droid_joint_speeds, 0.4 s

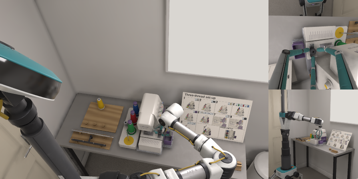R joints 61 70 -73 119 81 -68 0, 511 -284 890, 12 27 -96, 67 68 28, 31, tips 0 -22 199, 19 11 199, -19 11 199. Torso joints 402. Base. Camera -278 -298 2281, 63 11 -77, 7 -99 -9

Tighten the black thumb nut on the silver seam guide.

[0.01, -0.02, -0.03, -0.02, -0.02, 0.00, -2.07, 0.82, 0.000, 0.000, 0.000, 0.000, 0.000, 0.000, 0.000, 0.000, 0.000, 0.000, 0.000, 0.000, 0.000]
